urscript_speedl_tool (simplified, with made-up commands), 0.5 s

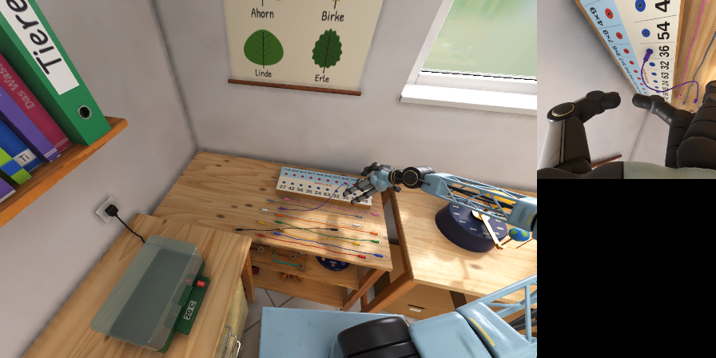R 445 752 744, -37 66 65, -59 38 -71, 17, tips 0 -21 158, 30 125 157, 0 19 160, -30 125 157. Base. Camera 933, 0 72 70, 100 0 0

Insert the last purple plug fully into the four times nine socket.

speedl(in_tool([-0.173, 0.169, 0.063, -0.38, 0.00, -0.12]), a=5)
rq_move(226)
set_thumb([0.000, 0.000, 0.000])
set_index([0.000, 0.000, 0.000])
set_middle([0.000, 0.000, 0.000])
set_ring([0.000, 0.000, 0.000])
set_base([0.000, 0.000, 0.000])
